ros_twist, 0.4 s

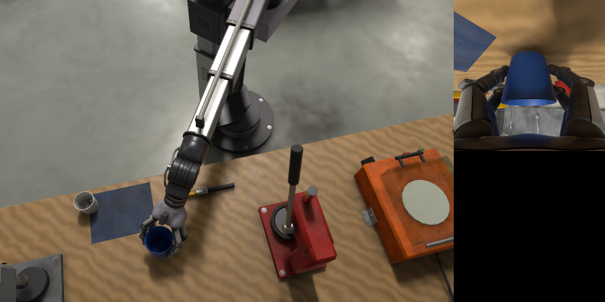R 261 -982 58, 5 -68 -73, 100 8 0, 59, tips 19 -38 146, 18 36 147, -18 37 146, -18 -38 146. Camera 498 -1049 1069, -20 38 -90, 85 52 3

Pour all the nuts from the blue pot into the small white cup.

twist: {linear: {x: 0.005, y: 0.001, z: -0.041}, angular: {x: 0.25, y: 0.02, z: 0.05}}
gripper: {position: 0.044}
thumb: {thumb_x: 0.000, thumb_y: 0.000, thumb_z: 0.000}
index: {index_x: 0.000, index_y: 0.000, index_z: 0.000}
middle: {middle_x: 0.000, middle_y: 0.000, middle_z: 0.000}
ring: {ring_x: 0.000, ring_y: 0.000, ring_z: 0.000}
